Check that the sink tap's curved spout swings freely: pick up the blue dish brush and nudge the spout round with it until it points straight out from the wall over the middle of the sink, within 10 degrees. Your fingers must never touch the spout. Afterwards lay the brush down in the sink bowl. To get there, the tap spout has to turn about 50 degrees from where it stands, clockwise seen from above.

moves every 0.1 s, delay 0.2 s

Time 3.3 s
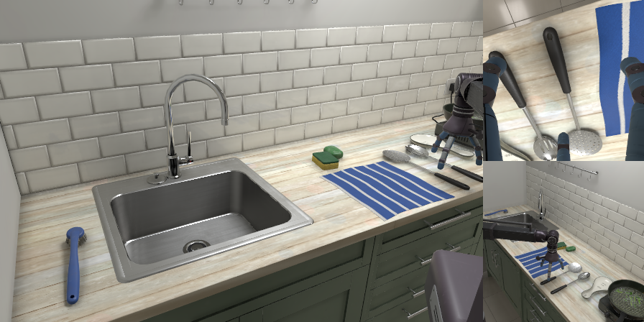C524 R673620532500600500405500530142t500418647i571541647m429541647e667558508

hold
R492500495t500506500i495497500m505497500
R479500488501499500500t500512500i490494500m510494500
R463500479501497500500t500511500i490494500m510494500
R451500473501496500500t500509499i491495499m509495499
R444500469501496500500t500506500i491495500m509495500
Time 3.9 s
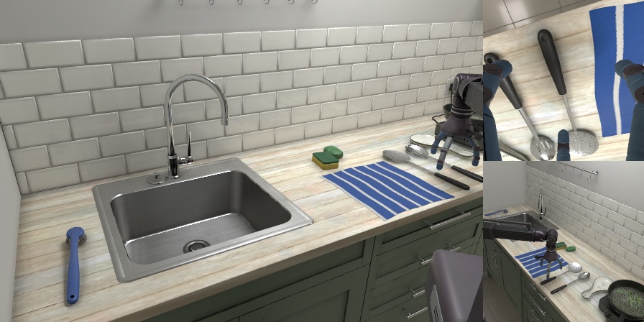C524 R668620529500600501404500530126t500429647i561535647m439535647e662558504

R440500468501496500500t500505500i490495500m510495500
R439500468501496501500t500506500i490494500m510494500
R438500469501496501500t500507500i490494500m510494500
R438500470501496501500t500508500i490494500m510494500
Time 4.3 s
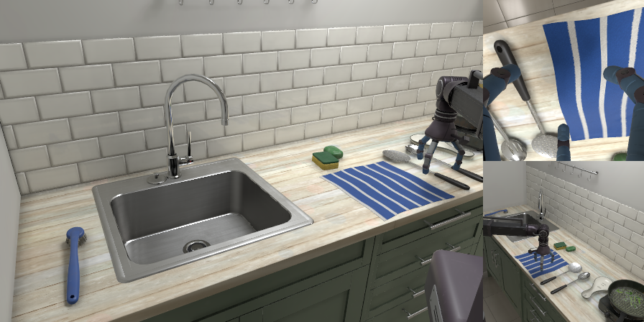C524 R649619519500600502403500525104t500437647i550529647m450529647e645558493

R438500470501496500500t500508500i490494500m510494500
R438500470501495500500t500508500i490494500m510494500
R438500470502495500500t500508500i491495500m509495500
R438500470502495501500t500508500i495497500m505497500
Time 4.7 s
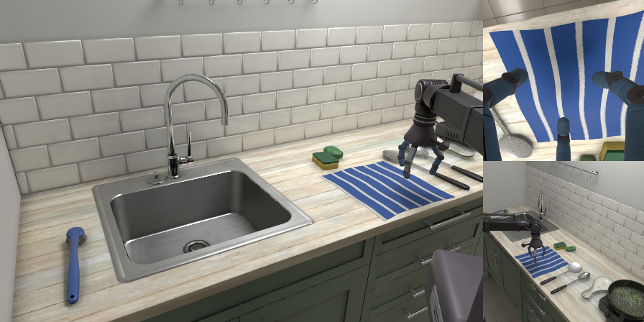C524 R628619509500600503402499520079t500447647i538522647m462522647e627558482

R437500470501496501500t500511500i496498500m504498500
R437500470501495501500t500508500i499499500m501499500
R437500471501495500500t500509498i487492496m513492496
R438500470501495500500t500502500i499500500m501500500
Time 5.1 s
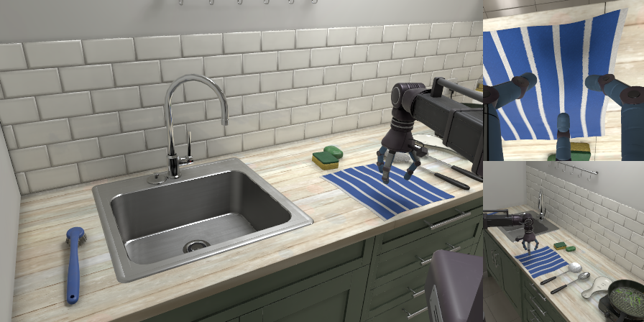C524 R604619498499600505401499514061t500459647i532519647m468519647e609558471

R438500470501495500500t500505499i496498499m504498499
R438500470501495501500t500501501i505503502m495503502
R437500470501495501500i504502501m496502501
R437500470501495501500
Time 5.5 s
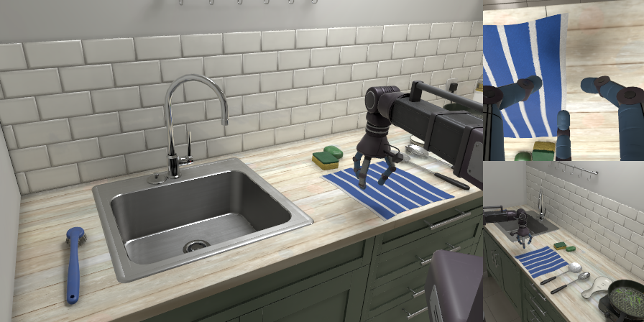C524 R586619489500600506400499509052t500463646i528516646m472516646e592558461

R438500469501495500500i502501500m498501500
R438500469501495500500
R438500468501495501500
R438500468501494501500
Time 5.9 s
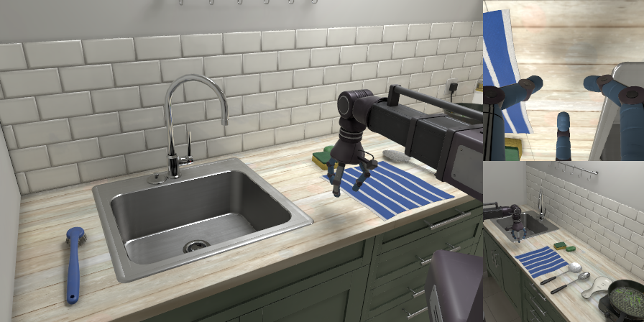C524 R563619478499600508400499503058t500463647i532518647m468518647e575558451

R438500468501494501500
R438500468501494500500
R438500468501495500500
R438500467501495501500
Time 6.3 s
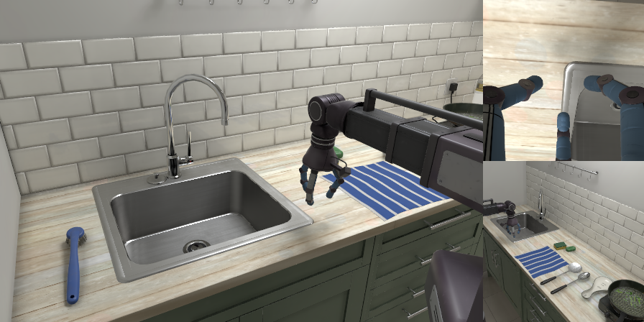C524 R542619468499600509400499496058t500463647i532518647m468518647e558558442

R439500467501495501500
R439500467501494501500
R439500467501494501500
R439500467501494501500
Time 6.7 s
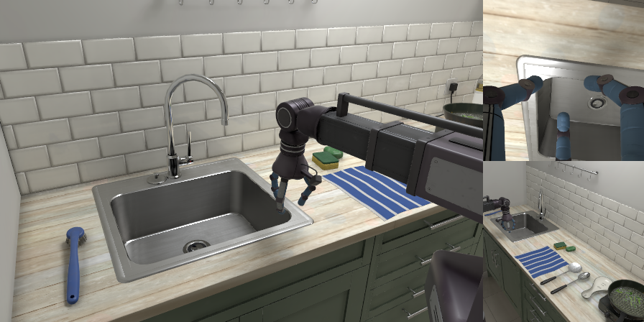C524 R521619457498599510401499490058t500463647i532518647m468518647e541558432

R439500466501495500500
R439500466501495500500
R439500465501495500500
R439500465501495501500
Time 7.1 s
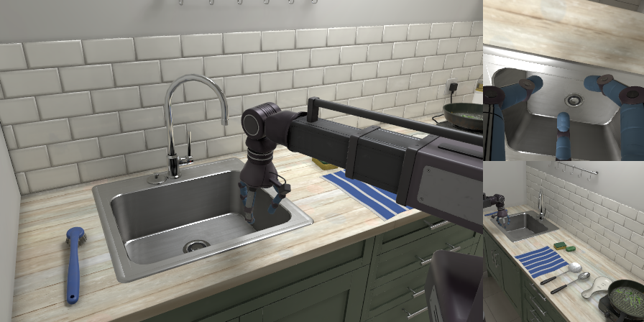C524 R501619446497599512401499484058t500463647i532518647m468518647e523558423

R440500465501495501500
R440500466501495501500
R440500466501495501500
R439500466501495501500
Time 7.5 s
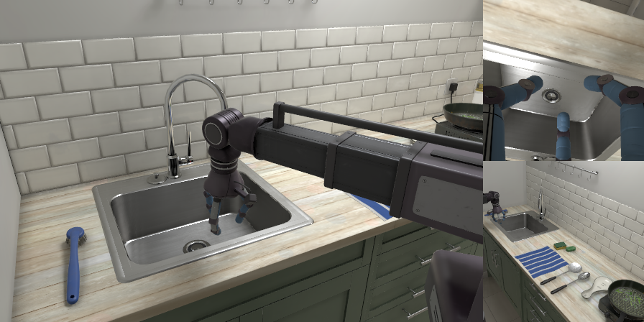C524 R481619435496599513402499478058t500463647i532518647m468518647e506558413

R439499466501495500500
R439499466501495500500
R439499466502496500500
R439500466502496501500
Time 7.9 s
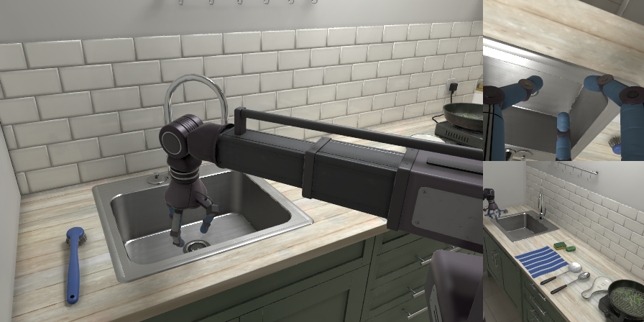C524 R463619425495599514404499473058t500463647i532518647m468518647e488558404

R439500467502496501500
R439500468501495501500
R439499469501495500500
R441499471501496500500
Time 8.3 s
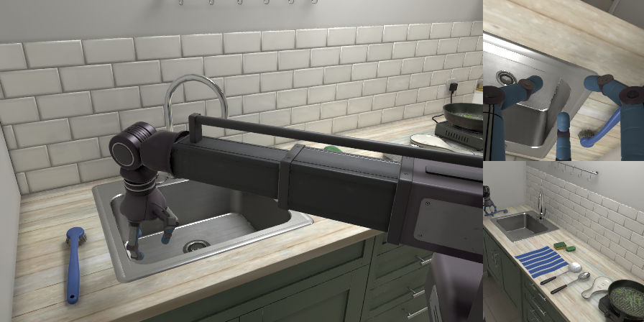C524 R440619413494599516405499468058t500463647i532518647m468518647e469558394

R445499473502497500500
R452499477502497501500
R459499481
R471499487501498501500
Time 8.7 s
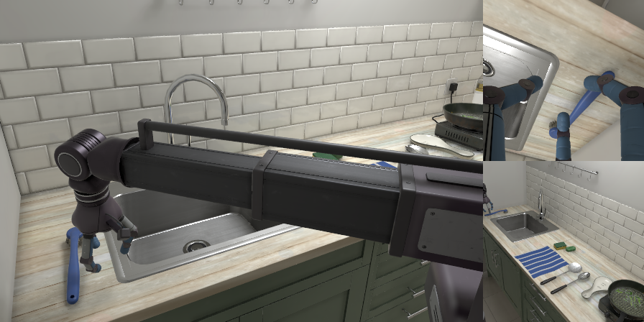C524 R422618404493598518407500464058t500463647i532518647m468518647e451558386

R483499493
hold
R499500500
hold
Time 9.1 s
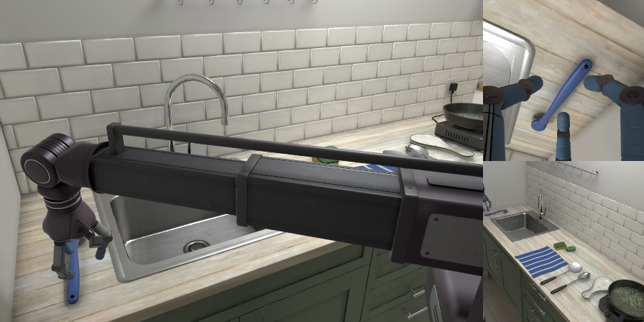C524 R416618402493598519407500463058t500463647i532518647m468518647e444558383

hold
R492500506
R483500513500501500500
R475500518500502500500
R472500520
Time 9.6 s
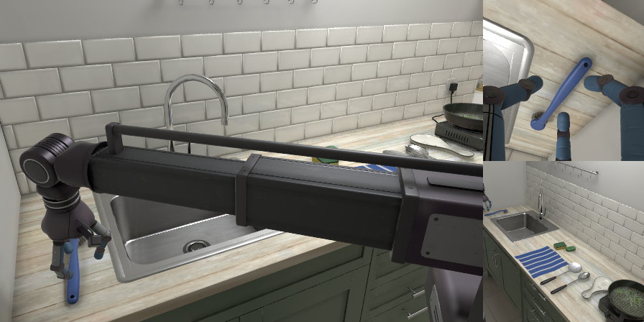C524 R414618403493598519407500463058t500463647i532518647m468518647e442558385

R474500519500502500500
R478500517
R485500511
hold
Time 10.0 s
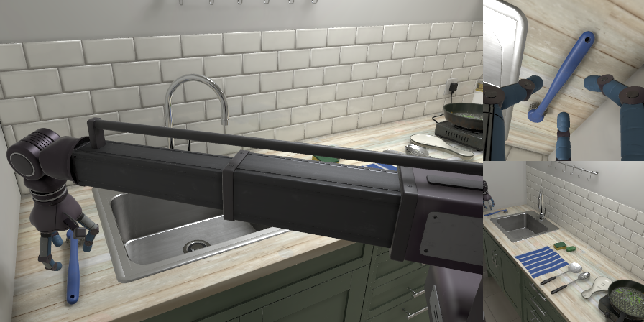C524 R405618410493598519406500465058t500463647i532518647m468518647e433558391

hold
hold
R500501500
R500505500e500505500
R500513500e499513500
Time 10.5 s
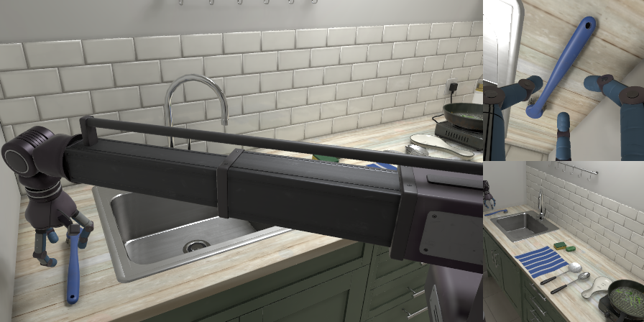C524 R403618411493598519406500466058t500463647i532518647m468518647e431558392

R500522500e499521501
R500531500e499527502
R500535500e499529502
R500535500e499529502
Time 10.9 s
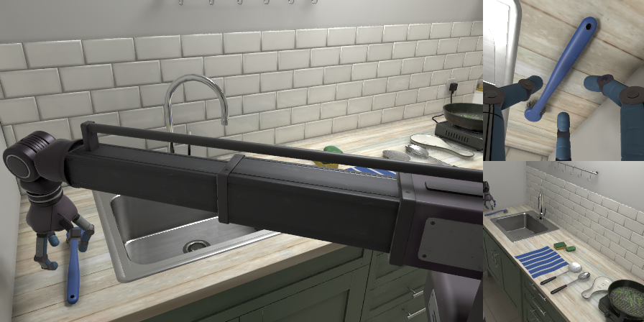C524 R403624411493598518406500466058t500463647i532518647m468518647e431564392

R500532500e499529500
R500526500e500526499
hold
hold
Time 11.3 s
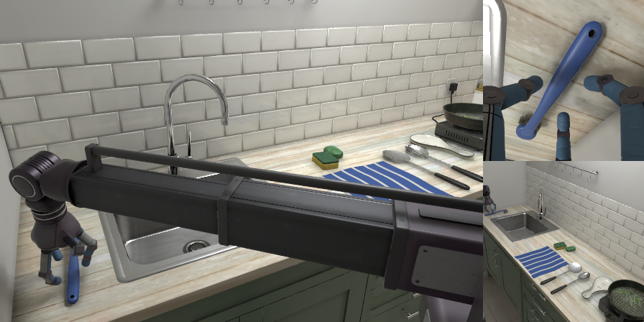C524 R403633411493598518406500466058t500463647i532518647m468518647e431574392

hold
hold
Rt500504500i498498501m504498500
Rt500505500i497498501m505497500
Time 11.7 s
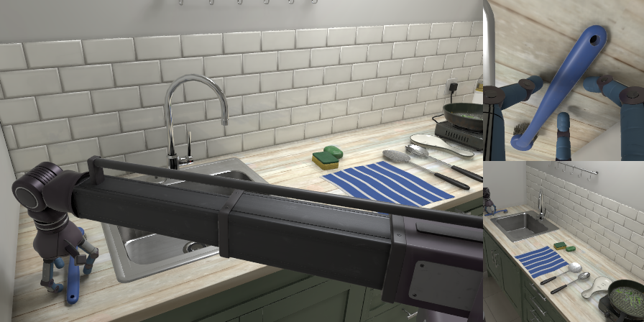C524 R403636411493598518406500466057t500463647i531518646m468518647e431575392

Rt500505500
Rt500505500i496497500m505497500
Rt500505500i496497500m505497500
Rt500505500i496497500m505497500
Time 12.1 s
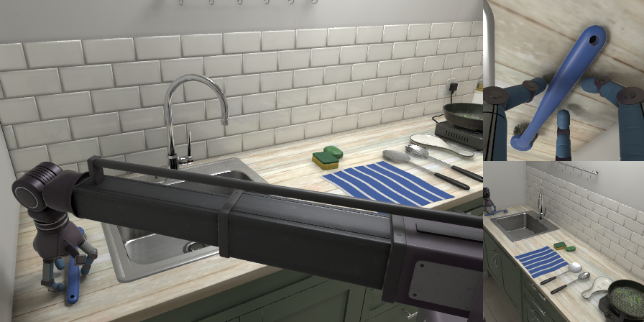C524 R403636411493598518406500466045t500470647i527516646m474515647e431575392

Rt500505500i496498500m505497500
Rt500505500i496498500m505497500
Rt500505500i496498500m505497500
Rt500501500i496497500m505497500
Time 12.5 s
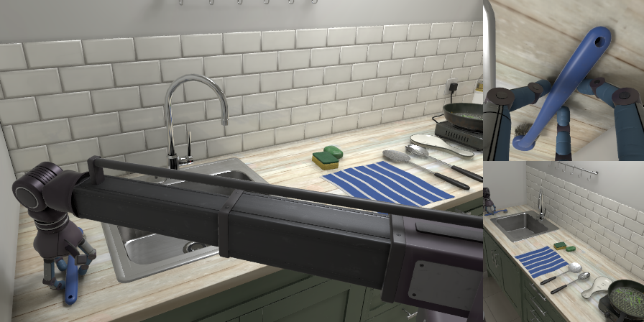C524 R403636411493598519406500466034t500475647i523514647m479512647e431575392

Rt500505498i495496498m506496497
Rt500512495i488492494m513492493
Rt500518492i482489490m518489489
Rt500518492m515489491
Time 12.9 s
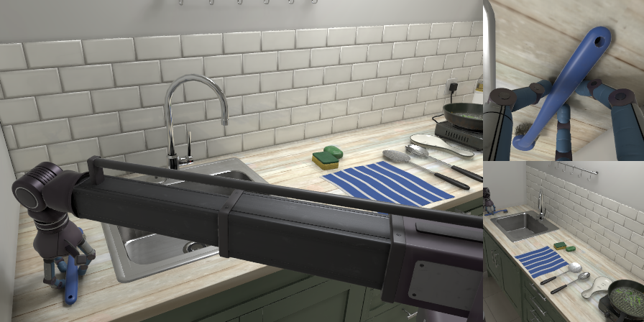C524 R403636411493598519406500466028t500476647i519512646m484511646e431575392

Rt500519491i490490494m512487492
Ri494489496m507487494
Rt500518492i495489496m507486494
hold
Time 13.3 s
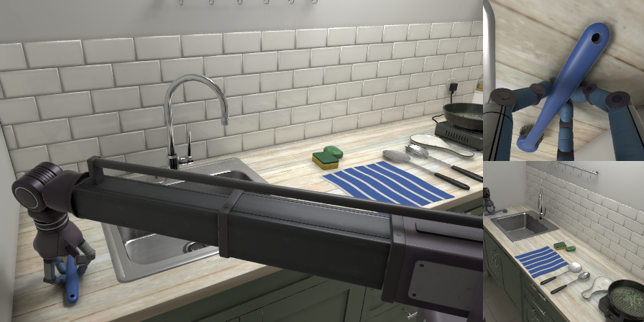C524 R403636411493598519406500466020t500477646i512511643m490510643e431575392

Ri496488496m506485494
hold
Ri496488496m505484494
R501498500
R501493500t500520491i497488496m504484494e500493500
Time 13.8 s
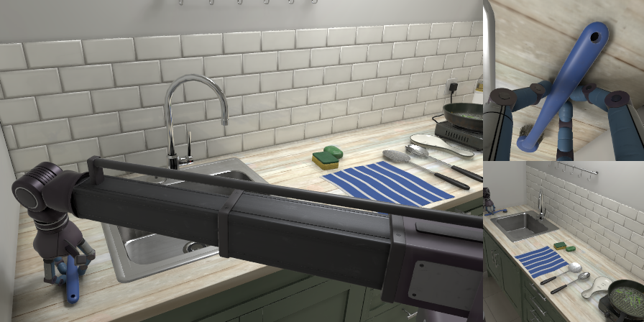C524 R403636411493598519406500466020t500476647i512510643m489510644e431575392

R501486500i498489497m504485495e500486500
R500478500e499479500
R500471500i499488497m503484494e500474499
R500465500e500471498
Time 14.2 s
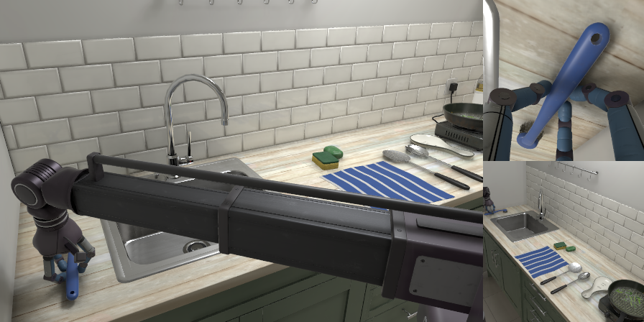C524 R403632411493598519406500466020t500476647i512509643m489509644e431572392

R500464500i500488497m503484494e500471498
R500464500e500471498
R500463500t500521490i501488498m503485495e500471498
R500464500e500471499
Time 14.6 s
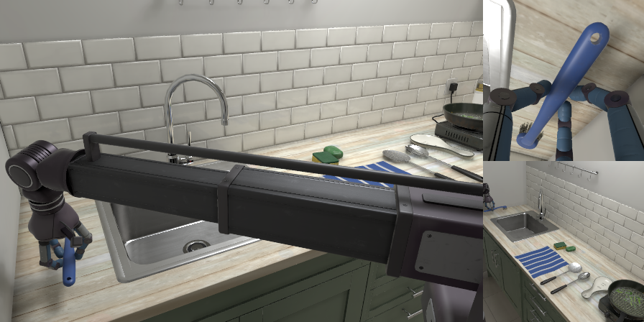C524 R403622411493598519406500466020t500475647i512509643m489509644e432562391

R501465500e500471500
R501464500e500471500
R501464500e500471499
R500464500e500471499
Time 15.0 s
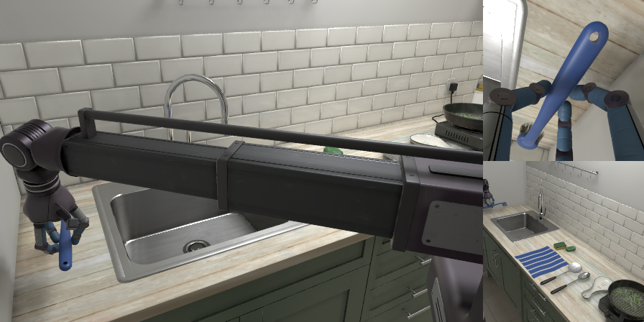C524 R403612411493598519406500466020t500475647i513509644m489509644e432552391

R500465500e499471500
R500464500e499471500
R500464500e500471500
R500467500e499471500
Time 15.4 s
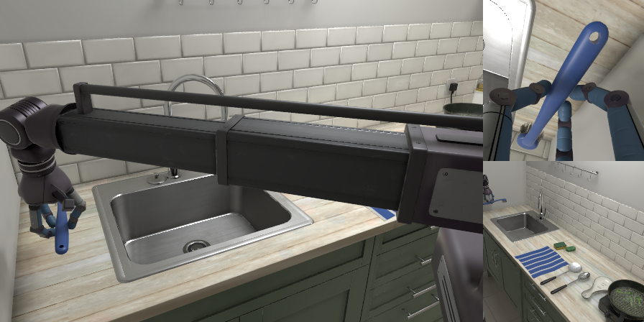C524 R403602411493598519406500466020t500475647i513509644m489509644e432542391

R500472500e499472502
R500480500t500522489i501488498m502485495e499480502
hold
hold
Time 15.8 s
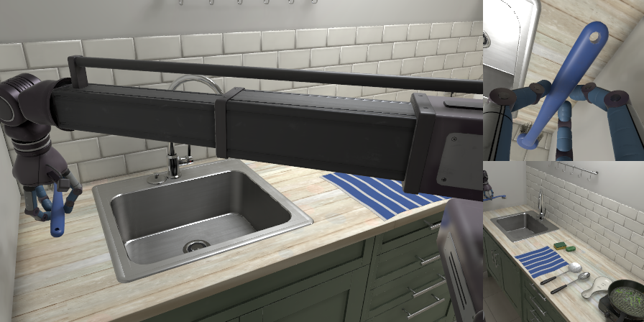C524 R403593411493598519406500466021t500475647i513509644m489509644e431533392

hold
R514500508500498500500
R528499517500496499500
R544499527500494499500
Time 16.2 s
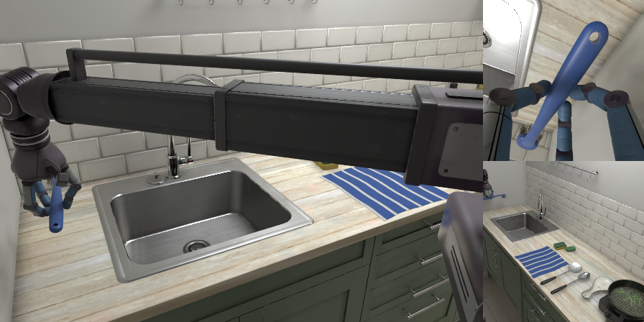C524 R404592411493598518406500465021t500475647i513509644m489509644e432532392

R553499533499493499500
R558500535499493499500
R561500537500494499500
R561500537500495499500
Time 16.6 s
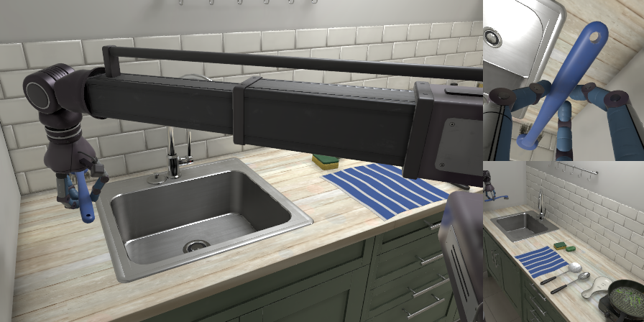C524 R420592421493598517409501458021t500475647i513509644m489509644e447532401

R561500538501495499500
R561500538501495499500
R561500538501495499500
R561499538501496500500
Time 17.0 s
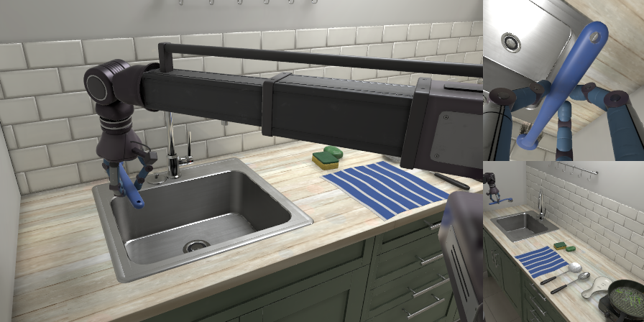C524 R440592433493598517412502453021t500475647i513509644m489509644e466532411

R561499538502496500500
R561499539502496500500
R562499538502496499500
R562499538502497499500
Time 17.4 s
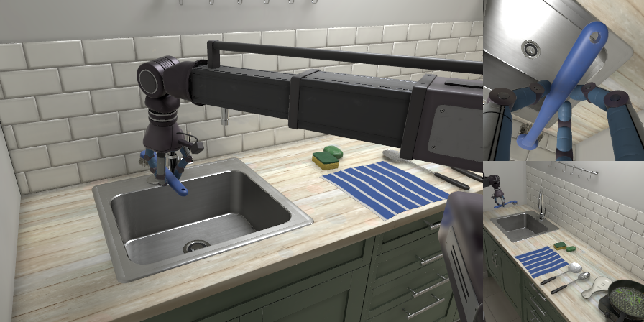C524 R463592448492598518415502448021t500475647i513509644m489509644e486532421

R562499538502497500500
R561499538502496500500
R561499538502496500500
R560499538502496500500
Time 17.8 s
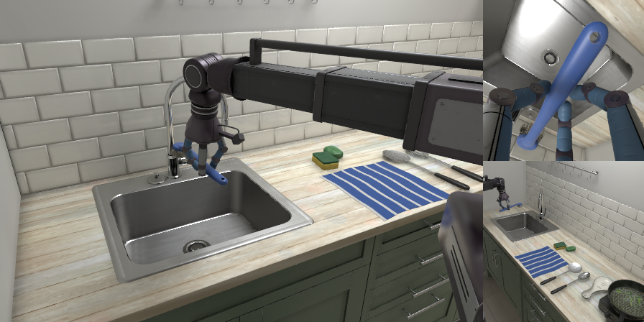C524 R483592460491598519417504445021t500475647i513509644m489509644e505532431

R560499539502496500500
R558499540502495501500
R557498541502494501500
R555498542502493501500
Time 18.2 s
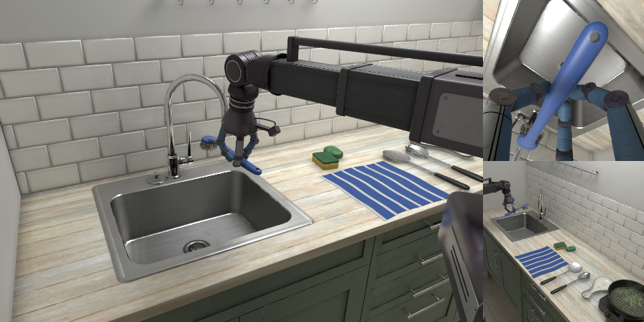C524 R503592473490597520420504440021t500475647i513509644m489509644e523532440

R553498544502493501500
R548499546502492502500
R544499549502491502500
R538498552503490503500
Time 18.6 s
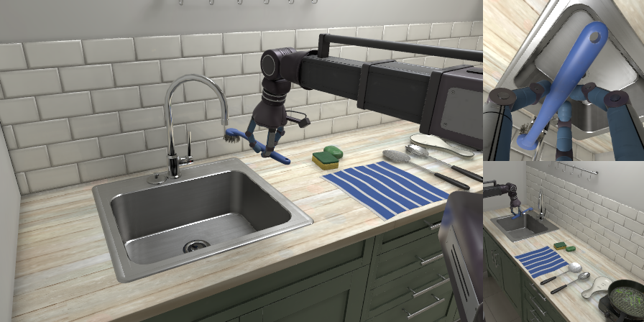C524 R518591486487597521424504435021t500475647i513509644m489509644e540532452

R532498555503489503500
R523497559502488505500
R513496562502486505500
R502496562502485506500
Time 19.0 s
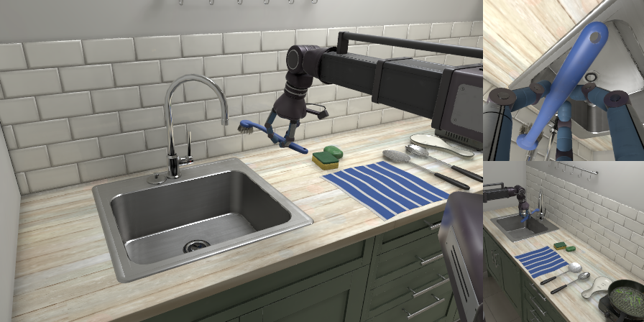C524 R530591506479596521434502425021t500475647i513509644m489509644e552532468

R492495560502485507500
R483495554502486507500
R477496544501488507500
R475497523501491505500
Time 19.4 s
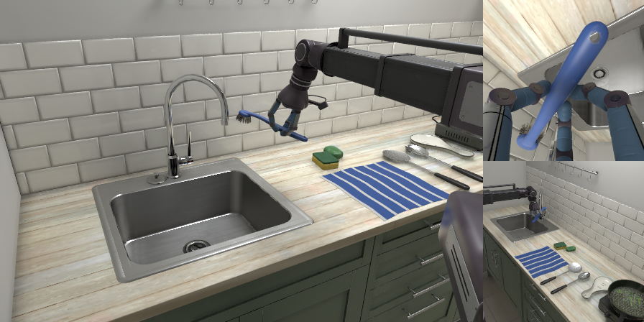C524 R528589523470594519446500416021t500475647i513509644m489509644e556532489

R476497502501494504500
R480498485
R484498477
R488499474
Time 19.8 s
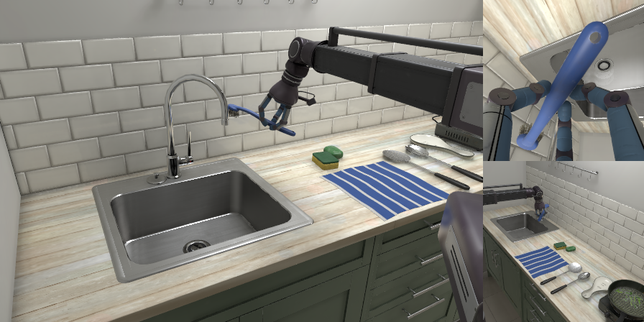C524 R520588528464592517454498411021t500475647i513509644m489509644e551532494

R489500474
R491499475500501500500
R492499476500503500500
R493500475499505501500
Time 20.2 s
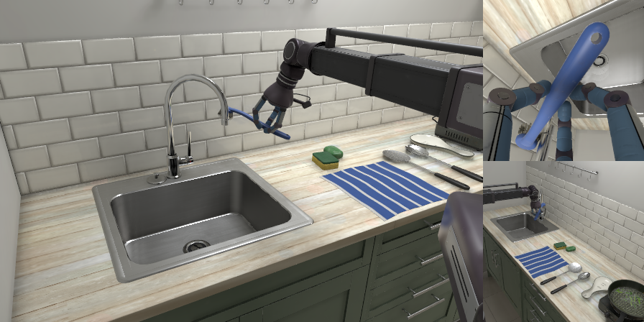C524 R515588519464592517453498411020t500475647i512509644m488508644e548532486

R491500473500506501500
R490500471500507500500
R488499469500507500500
R487499469500507500500
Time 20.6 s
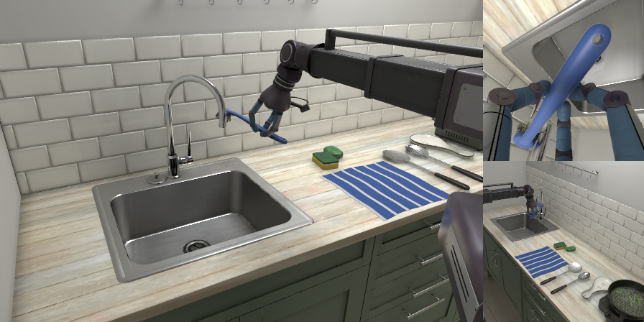C524 R513588511465592519448498415020t500475647i512509644m488508644e546532477

R486499469500507500500
R485500470500507500500
R484500471500508500500
R483500472500508500500
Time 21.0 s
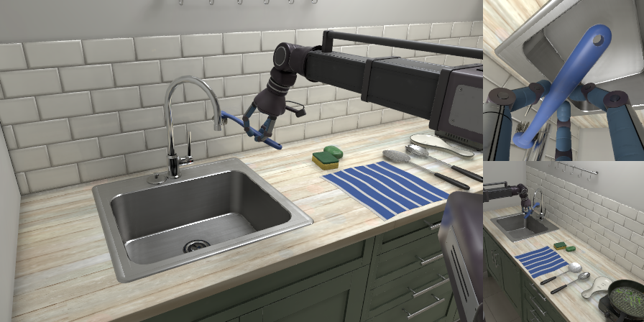C524 R508588501467592522441498419020t500475647i512509644m488507644e541532466

R481500472500508500500
R480500473500507500500
R479500473500507501500
R479499474500507501500
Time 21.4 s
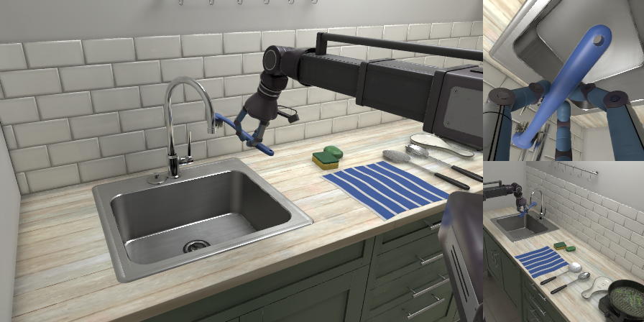C524 R501588491469592525433498426020t500475647i512509644m488507644e535532456

R478499475500507501500
R477499476500507500500
R476500477500507500500
R475500478500507500500
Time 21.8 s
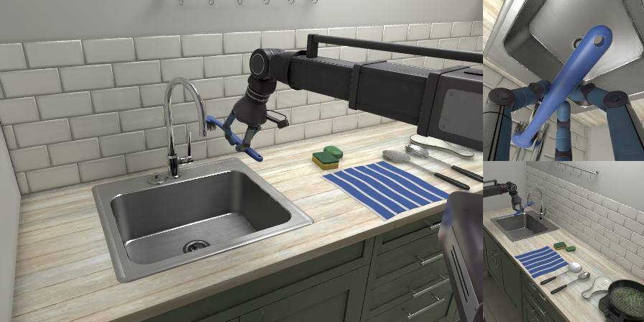C524 R494588483471592528427498432020t500475647i512509644m488507644e528532447

R475500480500507500500
R476500482500507500500
R479500485500506500500
R486500490
